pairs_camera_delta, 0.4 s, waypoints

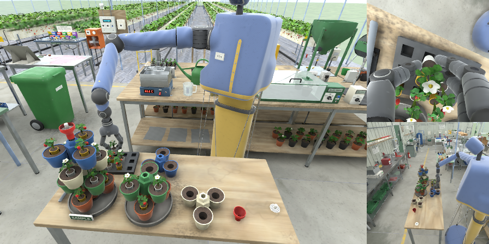R -449 165 1237, 0 84 54, 96 -14 23, 24, tips 0 -23 177, 15 23 178, -15 23 178. Base. Camera 895, 1 -84 -54

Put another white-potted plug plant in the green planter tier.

position x=+5 y=-67 z=-49 rotation rx=+0.1 ry=+0.0 rz=-0.1 grip=-15 thumb thumb_x=+0 thumb_y=+6 thumb_z=-2 index index_x=+0 index_y=-5 index_z=-2 middle middle_x=+0 middle_y=-4 middle_z=+0 | base forward=+0 left=+0 turn_left=+0.0
